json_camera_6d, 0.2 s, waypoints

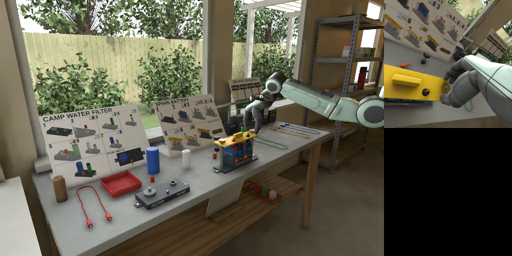R 291 5 1138, 1 96 29, -29 -28 92, 40, tips 19 26 148, 31 85 150, 9 86 150, -13 48 80. Base. Camera 481, -1 -96 -28
{"arm": {"position": [0.291, 0.005, 1.138], "rotation": [-0.958, 0.096, -0.271, -0.288, -0.276, 0.917], "gripper": 0.040, "thumb": [0.019, 0.026, 0.148], "index": [0.031, 0.085, 0.150], "middle": [0.009, 0.086, 0.150], "ring": [-0.013, 0.048, 0.080]}, "base": [0.000, 0.000, 0.000]}

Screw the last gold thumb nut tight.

{"arm": {"position": [0.290, 0.005, 1.138], "rotation": [-0.957, 0.095, -0.275, -0.291, -0.275, 0.916], "gripper": 0.040, "thumb": [0.019, 0.026, 0.149], "index": [0.031, 0.086, 0.150], "middle": [0.009, 0.086, 0.150], "ring": [-0.013, 0.048, 0.080]}, "base": [0.000, 0.000, 0.000]}
